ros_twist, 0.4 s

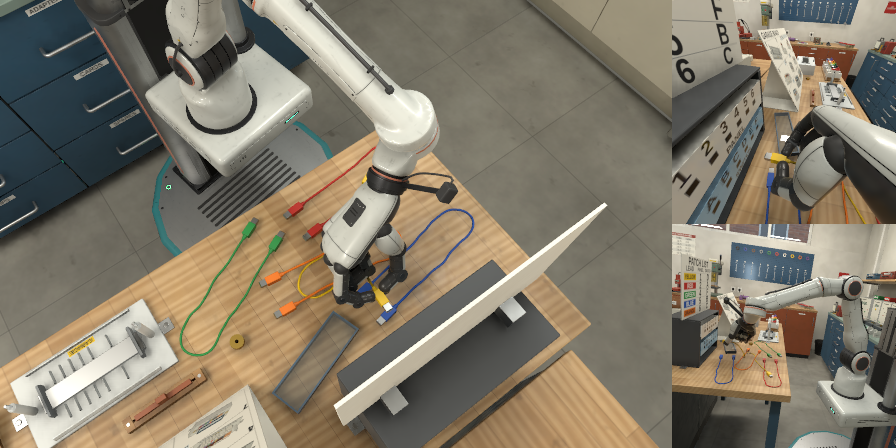R 681 -130 75, 49 -14 -86, -28 -96 0, 1, tips 25 50 154, 26 80 156, 9 64 89, -15 62 79, -31 60 72. Base. Camera 838 -335 955, -31 26 -91, 71 70 -4

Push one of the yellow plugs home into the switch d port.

twist: {linear: {x: 0.009, y: -0.003, z: -0.014}, angular: {x: 0.00, y: 0.01, z: -0.01}}
gripper: {position: 0.000}
thumb: {thumb_x: -0.002, thumb_y: -0.014, thumb_z: 0.007}
index: {index_x: -0.002, index_y: 0.012, index_z: 0.010}
middle: {middle_x: 0.000, middle_y: 0.000, middle_z: -0.003}
ring: {ring_x: 0.000, ring_y: 0.000, ring_z: 0.000}
little: {little_x: 0.000, little_y: 0.000, little_z: -0.003}
cmd_vel: {linear: {x: 0.000, y: 0.000}, angular: {z: 0.000}}
